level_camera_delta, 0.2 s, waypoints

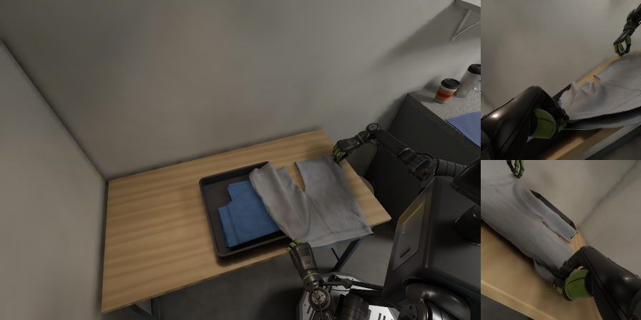R 465 1010 875, -36 93 -11, -89 -38 -25, 0, tips 16 39 124, 22 52 126, 6 52 126, -13 47 122, -28 49 109. L 182 944 387, -12 78 61, 17 62 -76, 0, tips 12 -43 123, 21 -49 125, 4 -52 127, -12 -47 122, -27 -49 109. Base. Camera 1029, -3 75 66, 100 4 0

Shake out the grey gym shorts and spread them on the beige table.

R500492500500499498500t505542474i496472486m498485492r500500500l500501500 L500500500500500500500t510459473i496525485m501517490r500499500l500500500 B500500500
